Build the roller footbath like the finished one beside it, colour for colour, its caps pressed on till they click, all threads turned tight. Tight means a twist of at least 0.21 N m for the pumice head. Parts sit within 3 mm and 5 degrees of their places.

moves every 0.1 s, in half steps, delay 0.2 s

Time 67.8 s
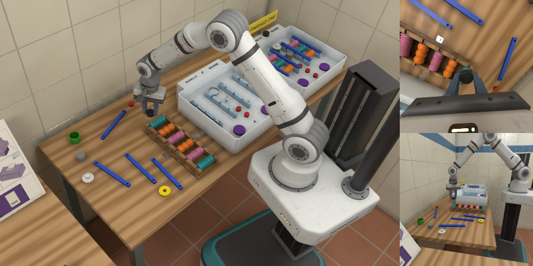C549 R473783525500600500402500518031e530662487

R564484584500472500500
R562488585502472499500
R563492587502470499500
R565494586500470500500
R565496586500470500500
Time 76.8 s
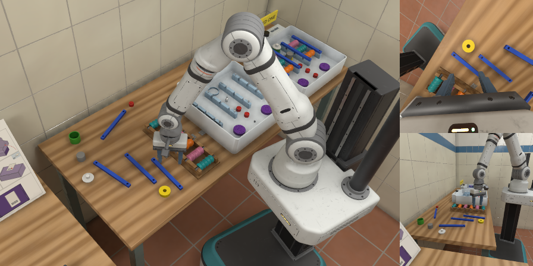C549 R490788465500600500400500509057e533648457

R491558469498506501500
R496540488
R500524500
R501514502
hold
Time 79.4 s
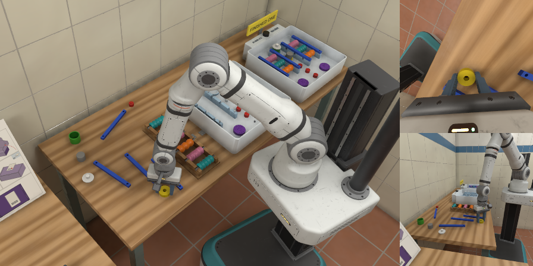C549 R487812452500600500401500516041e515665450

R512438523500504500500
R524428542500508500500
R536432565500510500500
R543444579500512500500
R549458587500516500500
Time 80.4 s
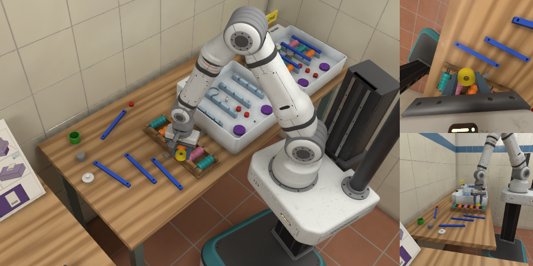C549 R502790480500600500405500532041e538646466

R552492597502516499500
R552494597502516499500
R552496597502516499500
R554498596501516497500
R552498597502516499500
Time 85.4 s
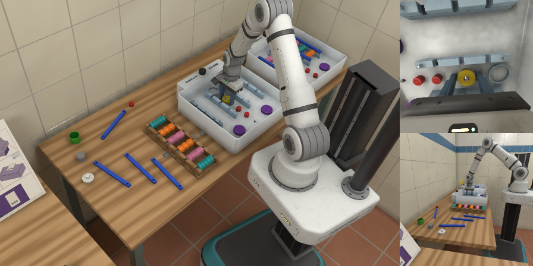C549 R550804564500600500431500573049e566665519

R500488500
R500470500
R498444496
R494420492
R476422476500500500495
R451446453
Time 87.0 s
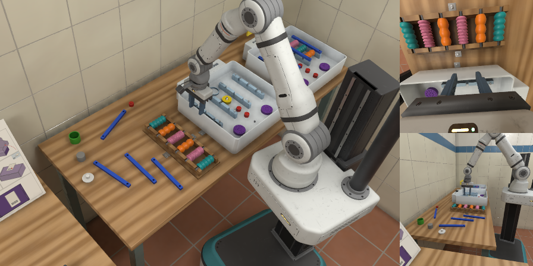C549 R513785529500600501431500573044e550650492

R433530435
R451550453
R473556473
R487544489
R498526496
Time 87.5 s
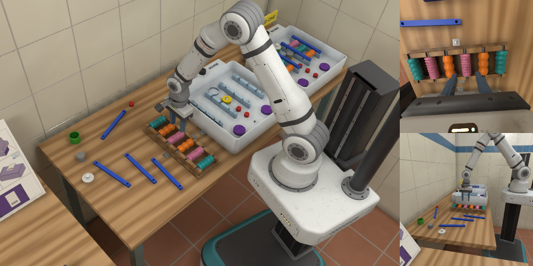C549 R497793513500600500431500573044e537654485

R500514500500500500500
R501508502
R501504502
hold
hold
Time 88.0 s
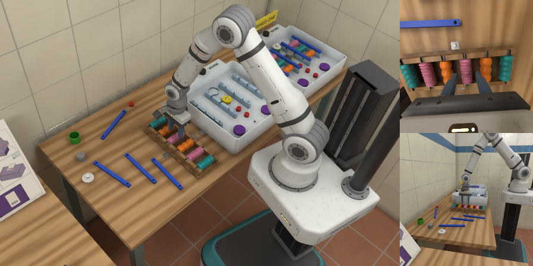C549 R496799512500600500431500573044e533659486

R500500500
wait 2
R499516498
R499532498
R499540498
R500536500
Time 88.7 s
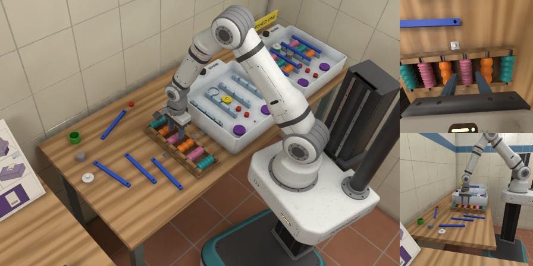C549 R496801512500600500431500573044e532660487

R502526499
R500514500
hold
hold
R500500500500500500460
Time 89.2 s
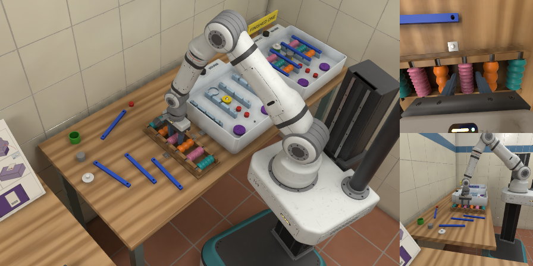C549 R496808512500600500431500573044e528665489

R500500500500500500460
R500500500500500500460
R500500500500500500463
hold
hold
R500496500
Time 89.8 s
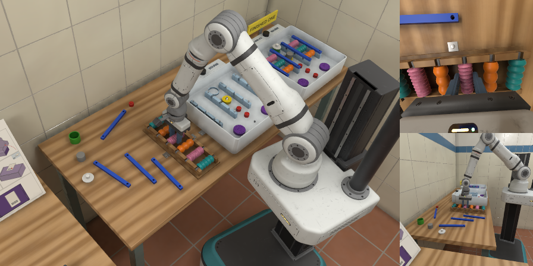C549 R496808512500600500431500573030e528665489

R500480500
R503460501
R509434509
R518418522
R534420543
R549434560
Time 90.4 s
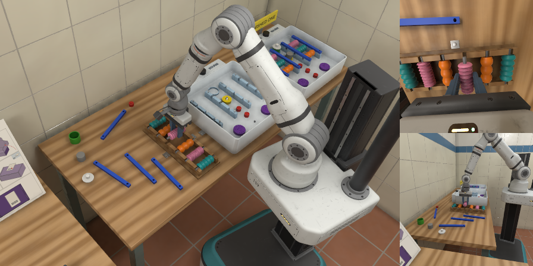C549 R497798513500600500431500573030e532660487

R560452573
R563466578
R566476581
R567482582
R568490584
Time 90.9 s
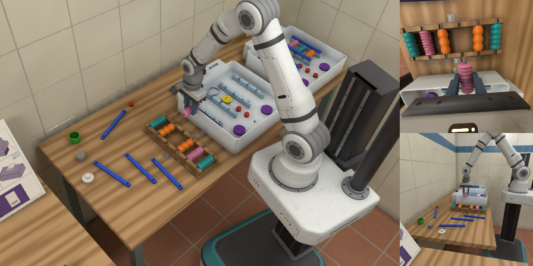C549 R511784530500600500431500573030e548650490

R568496584
R568498584
R567498582500500500500
R567502582
R568506584
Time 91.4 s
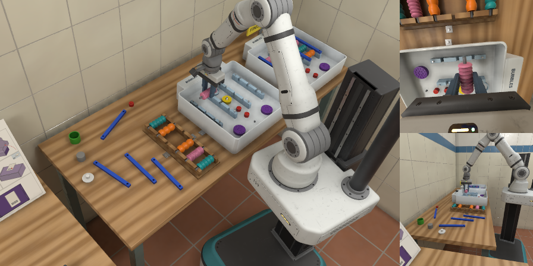C549 R530782553500600500431500573030e558651500

R568508584
R569510581
R567516582
R565524579
R554538565
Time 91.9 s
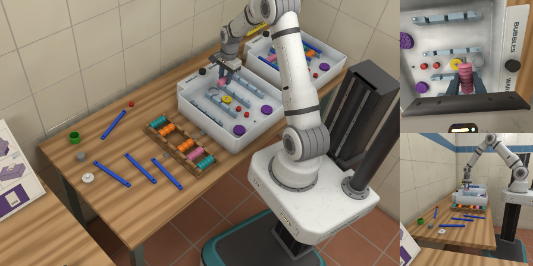C549 R548784574500600500431500573030e568657513

R541546549
R521540527
R507530510
R499518498
R499510498
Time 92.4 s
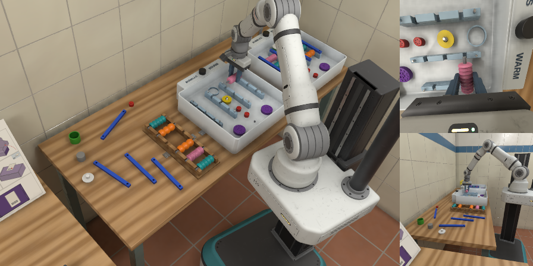C549 R559794588500600500431500573030e574668524

hold
R500502500
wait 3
R497502499
R496506497
R496508497
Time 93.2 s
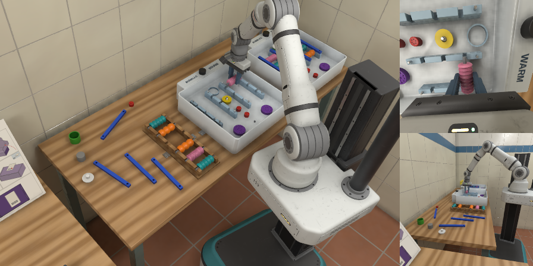C549 R559796587500600500431500573030e573670525

R497510499
R500510500
R500510500
R500510500
R500510500
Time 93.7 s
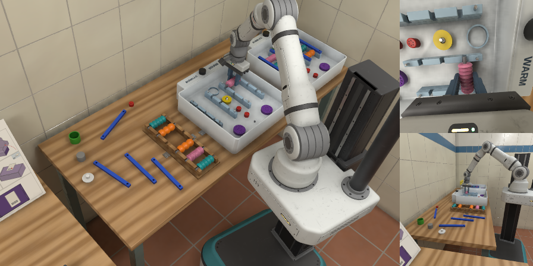C549 R558798587500600500431500573030e573671526

R500510500
R500510500
R500508500
hold
R499502498
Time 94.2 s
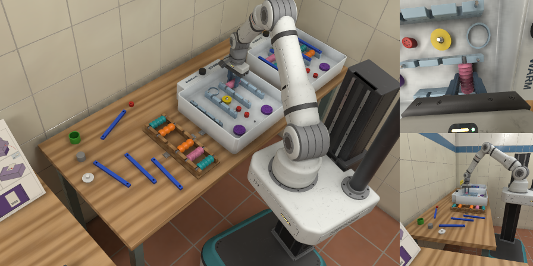C549 R558801587500600500431500573030e572673527

hold
hold
R500502500500502500510
R500502500500502500507
hold
hold
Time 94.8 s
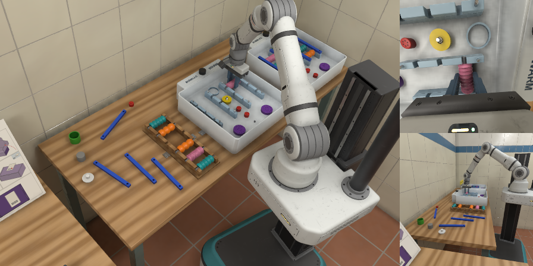C549 R558801587500600500432500573030e572673527

hold
hold
R500492500
R500472500
R493450495
R478432484
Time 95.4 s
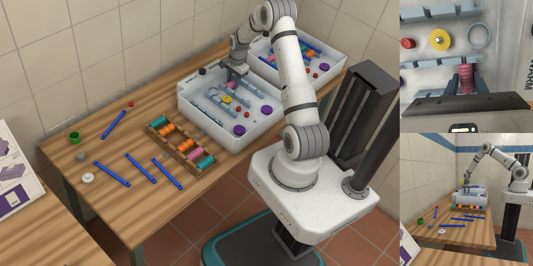C549 R558801587500600500432500573037e572673527

R456432471500500500507
R431454453
R415480440
R408494435
R406498436
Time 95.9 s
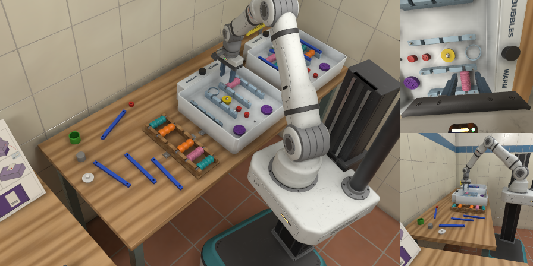C549 R547786580500600501432500573044e569663518

R407498438
R408500435
R408502435
R408502435
R407504438
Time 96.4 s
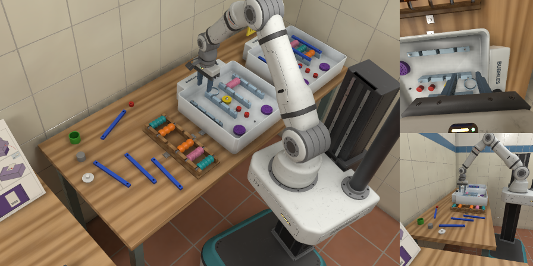C549 R522786563500600501432500573044e556660509

R407504438
R409506437498498501500
R409510437
R409516437
R413522439
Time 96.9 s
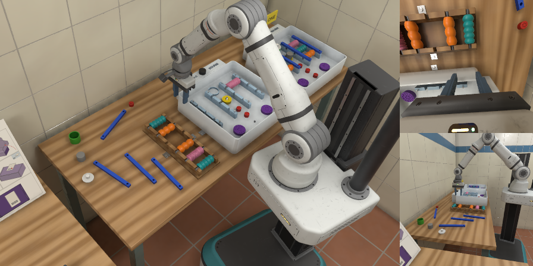C549 R498787546500600500431500573044e542661500

R422532445
R440538459
R468536478
R489528492
R497518499
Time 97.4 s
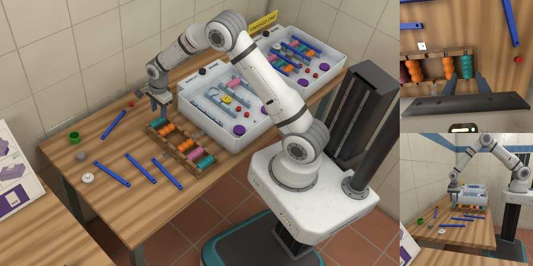C549 R478795532500600500431500573044e529668494

R500510500
hold
R503502501
hold
R500500500
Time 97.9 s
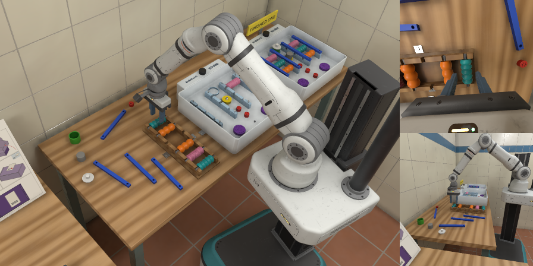C549 R477799532500600500431500573044e527671495

hold
hold
R498516501500502500500
R498532501500504500500
R498540501
R500536500
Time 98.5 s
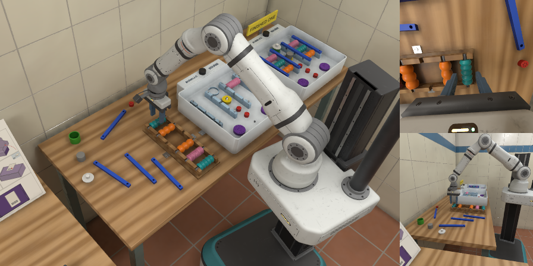C549 R477801532500600500432500573044e526672495

R500526500
R500514500
R500504500
hold
R500500500500500500460
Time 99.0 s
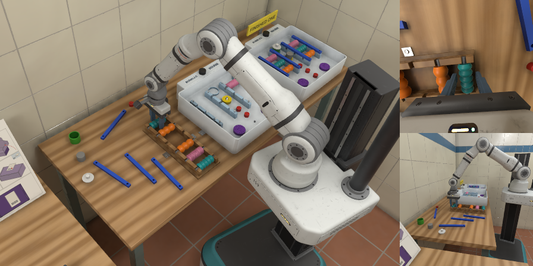C549 R477808532500600500433500574044e523677497

R500500500500500500460
R500500500500500500460
R500500500500500500460
R501500502500500500467
hold
R500496500
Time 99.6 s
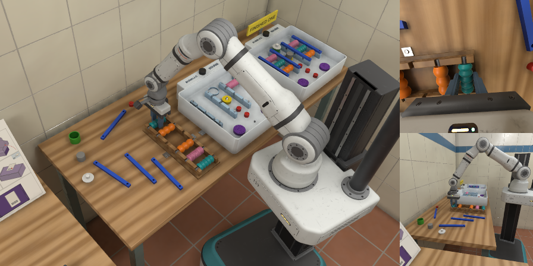C549 R477808532500600500433500574030e523677497

R500480500
R501458502
R511432508
R527416513
R551420525
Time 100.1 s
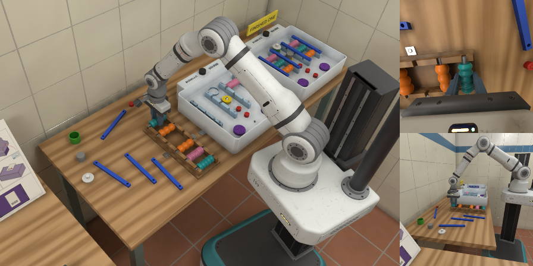C549 R477804532500600500433500574030e525674496

R570434536
R585452544
R592466547
R595476550
R596484552502498499500
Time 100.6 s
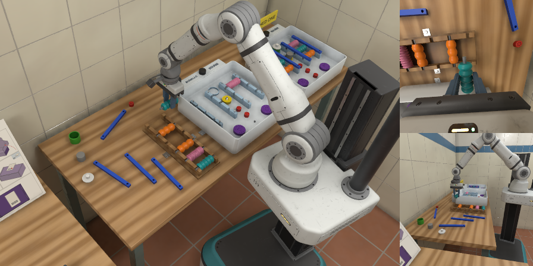C549 R492786540500600500433500574030e539660496

R598490551
R598494551
R596498552
R596500552
R597502549
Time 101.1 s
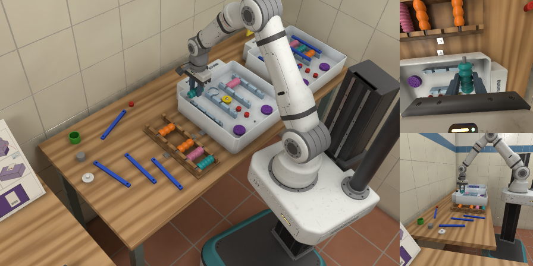C549 R518782553500600500432500573030e553654501

R597502549
R598506551
R596510552499498498500
R595516550
R592524547
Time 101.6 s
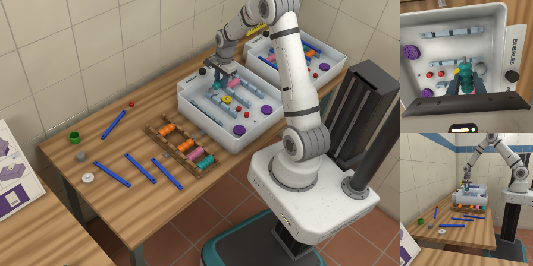C549 R543782566500600500432500573030e567654509

R579536540
R561544531
R534542518
R513532507
R500518500
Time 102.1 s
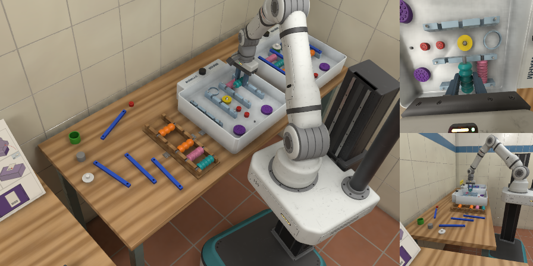C549 R566790577500600500431500573030e577661519

R497510499
R498504501
R500502500
hold
hold
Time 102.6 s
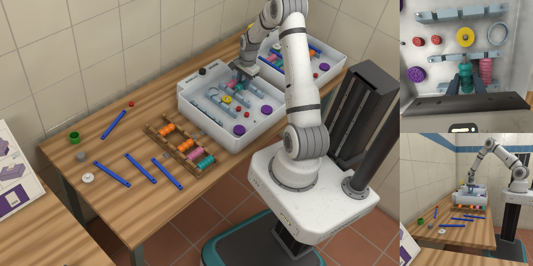C549 R567795578500600500431500573030e578664522

hold
R498502501
R497506499
R499510498
R499510498
R500510500
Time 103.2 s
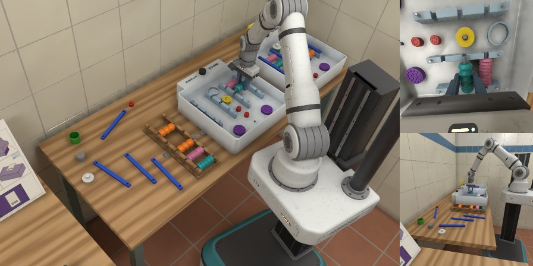C549 R567796578500600500431500573030e577665522

R500510500
R500510500
R500508500
R500508500
R500510500
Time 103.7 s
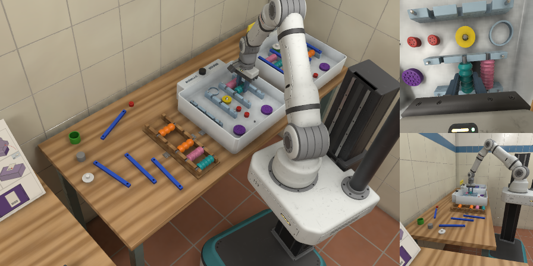C549 R567799578500600500431500573030e577666523

R500510500
R500510500
R500508500
hold
hold
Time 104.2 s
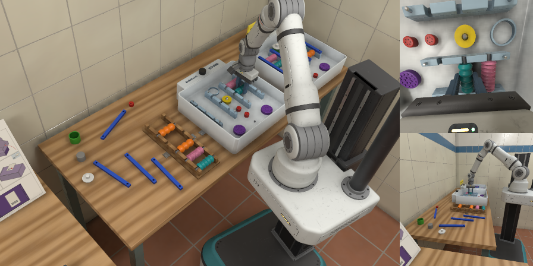C549 R567801578500600500431500573030e577668524

R500500500
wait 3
R500500500500500500510
R500500500500500500507
hold
hold
R500492500
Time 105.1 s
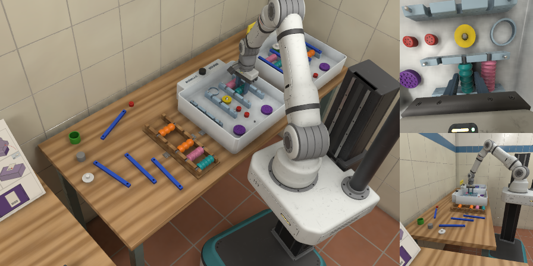C549 R567801578500600500431500573039e577668524

R499476498
R494456492
R482436478
R467432458500500500507
R448454434
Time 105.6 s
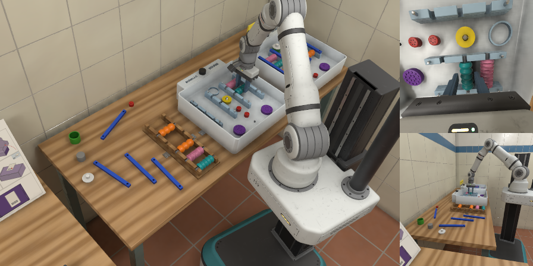C549 R567797578500600500431500573037e577665522

R436478418
R431494414
R430498412
R429500410498498501500
R430500412
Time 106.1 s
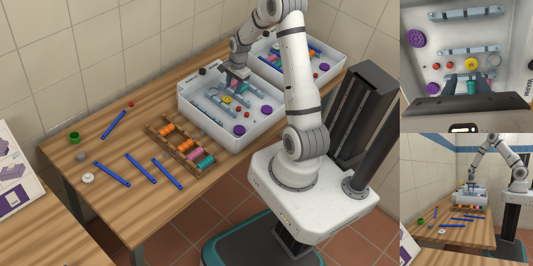C549 R553786561501600500431500573044e570653509

R432500411
R430502412
R430504412
R430504412
R430506412
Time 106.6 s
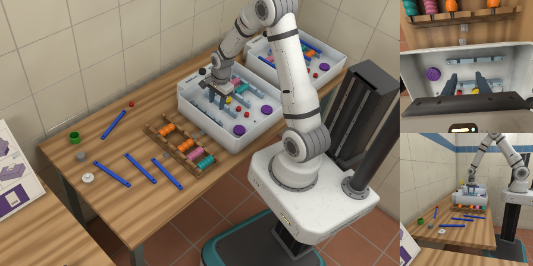C549 R534787537500600500431500572044e559648497

R430510412
R430514412
R435520417
R442530426500498500500
R453536443
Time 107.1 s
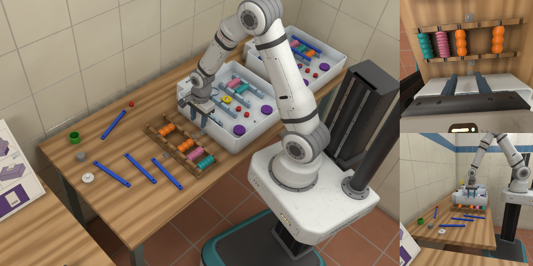C549 R515789514500600500431500572044e547648486

R473536469
R490528489
R500518500
R500510500
hold
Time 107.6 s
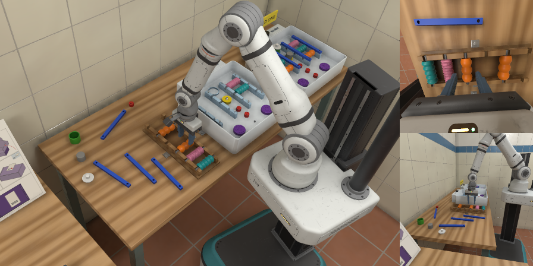C549 R505797502501600500430500572044e536653482

R500502500
hold
hold
hold
R500516500500502500500
R499532503
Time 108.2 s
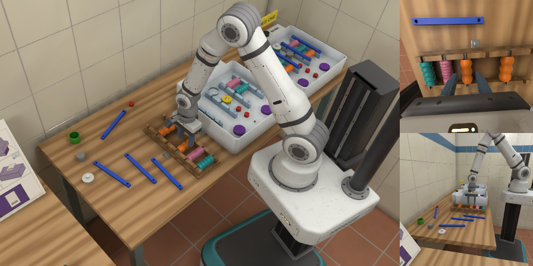C549 R505799502500600500430500572044e535654482

R499540503500502500500
R500538500
R502526499
R500514500
R500506500
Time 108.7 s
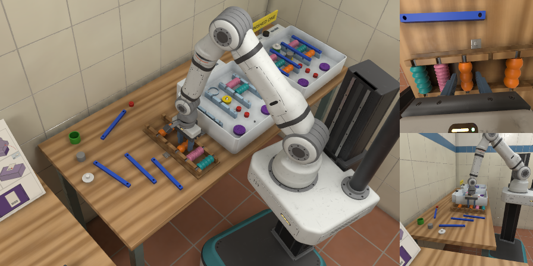C549 R505807502500600500431500573044e531660485

hold
hold
R500500500500500500460
R500500500500500500460
R500500500500500500460
R500498500500500500460
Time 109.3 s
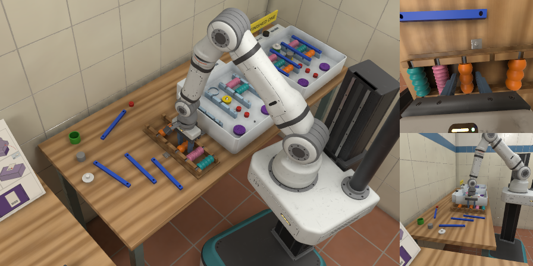C549 R505808502500600500431500573044e529662486

R500498500500500500467
hold
R500496500
R500480500
R503460501
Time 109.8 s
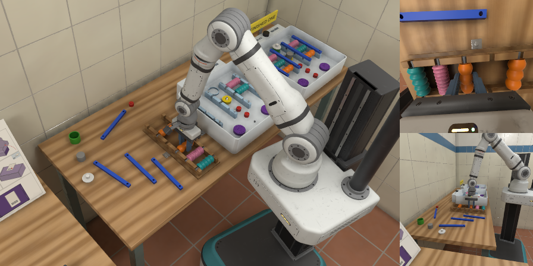C549 R505808502500600500431500573030e529661486

R509436509
R519418519
R536420535
R555432550
R567450565
